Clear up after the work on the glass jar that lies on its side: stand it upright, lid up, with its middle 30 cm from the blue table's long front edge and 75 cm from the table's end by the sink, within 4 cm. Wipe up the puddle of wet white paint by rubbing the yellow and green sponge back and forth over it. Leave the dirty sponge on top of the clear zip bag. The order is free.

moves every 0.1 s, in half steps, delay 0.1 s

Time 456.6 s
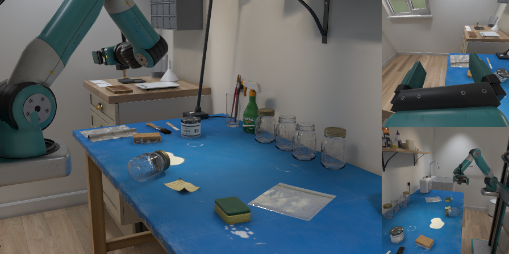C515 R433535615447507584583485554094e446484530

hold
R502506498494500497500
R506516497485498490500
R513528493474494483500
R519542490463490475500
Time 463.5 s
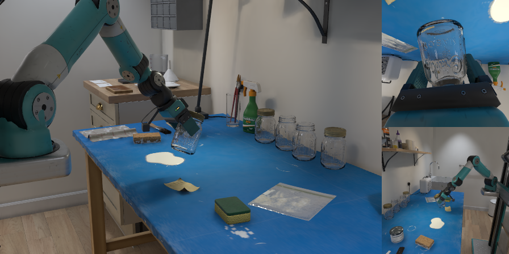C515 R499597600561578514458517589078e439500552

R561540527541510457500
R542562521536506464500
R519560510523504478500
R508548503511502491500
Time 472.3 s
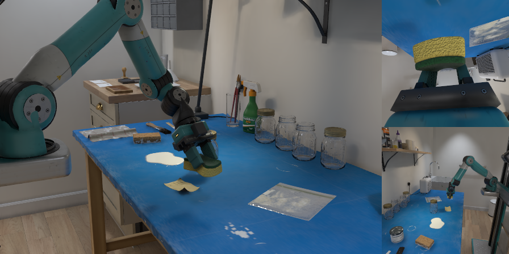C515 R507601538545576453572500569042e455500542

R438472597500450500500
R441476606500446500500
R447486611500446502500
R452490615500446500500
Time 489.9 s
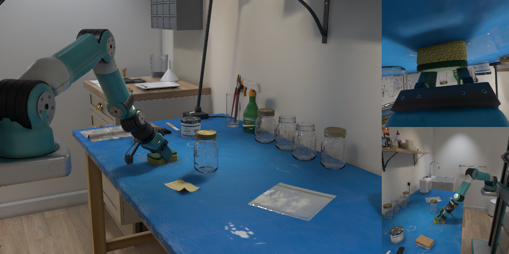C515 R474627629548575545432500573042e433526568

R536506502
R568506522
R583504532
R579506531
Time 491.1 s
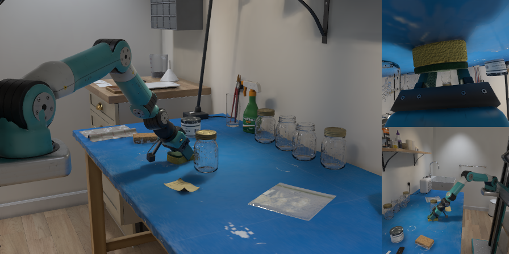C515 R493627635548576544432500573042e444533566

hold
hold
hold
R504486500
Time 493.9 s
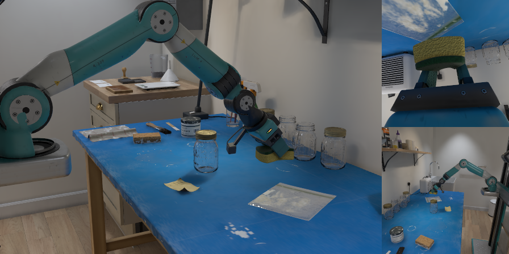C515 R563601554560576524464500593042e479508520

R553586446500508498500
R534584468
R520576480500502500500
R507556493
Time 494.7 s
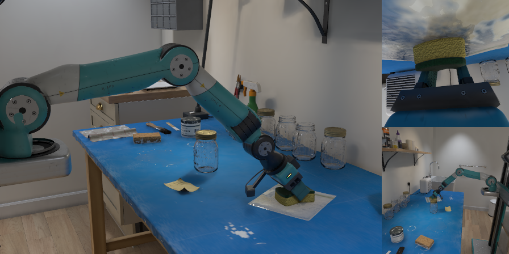C515 R574626543562576521468500595042e491533514

hold
R500502500500500500540
R500502500500500500540
R500500500500500500540
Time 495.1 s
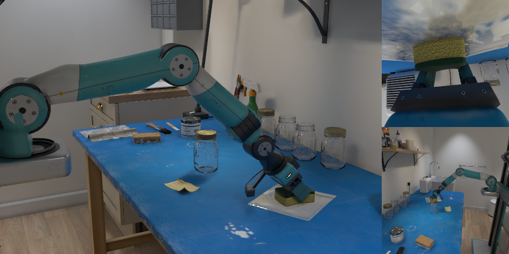C515 R574626543562576521468500595059e491533514

R500498502500500500524
hold
hold
R498488498
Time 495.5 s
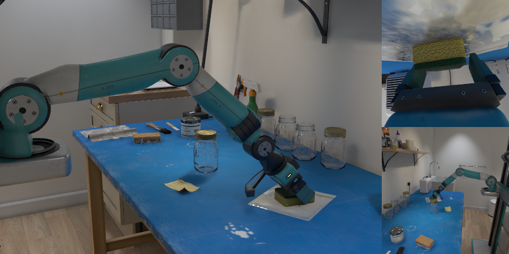C515 R574626543562576521468500595094e491533515

R494468497
R487440494
R479414493
R475400491
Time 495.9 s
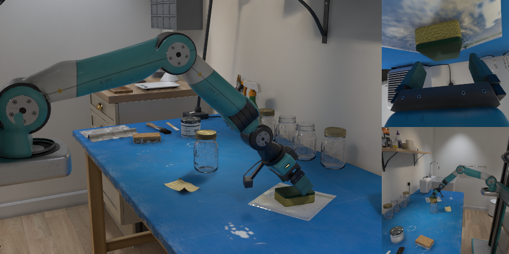C515 R572617542562576521468500595094e489526514

R471396491
R475414491
R483436494
R490468497
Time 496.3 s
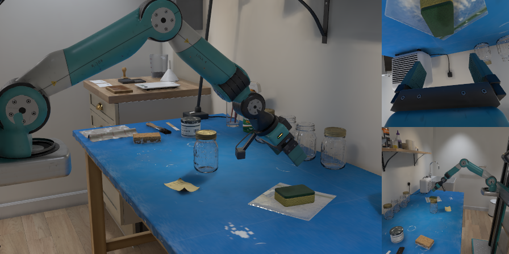C515 R566596540562576521468500595094e481507511

R496486500
hold
R500500500
hold
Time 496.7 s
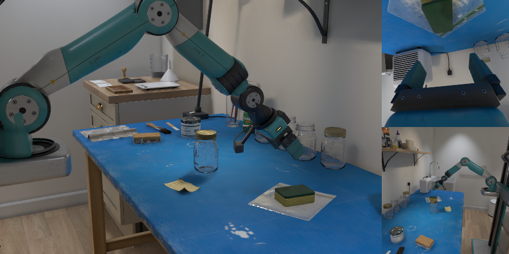C515 R566594540562576521468500595094e479504511

hold
hold
hold
hold
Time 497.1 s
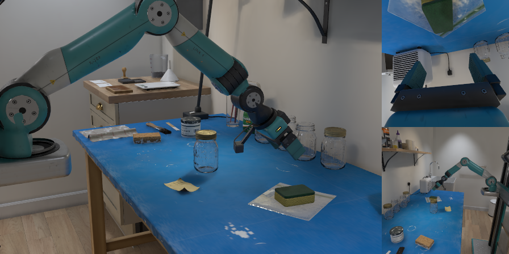C515 R566594540562576521468500595094e479504511

hold
hold
hold
hold
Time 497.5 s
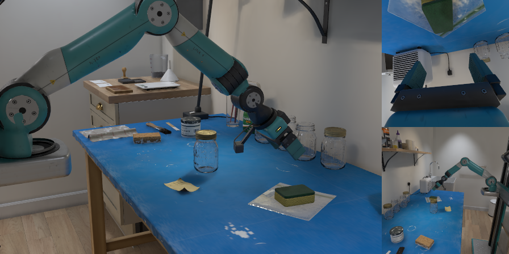C515 R566594540562576521468500595094e479504511

hold
hold
hold
hold
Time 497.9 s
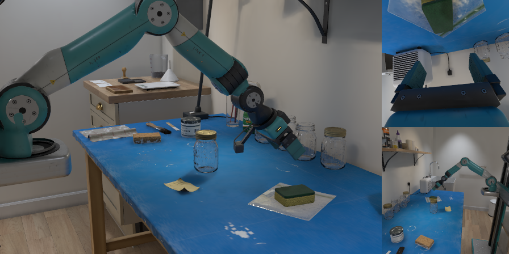C515 R566594540562576521468500595094e479504511

done
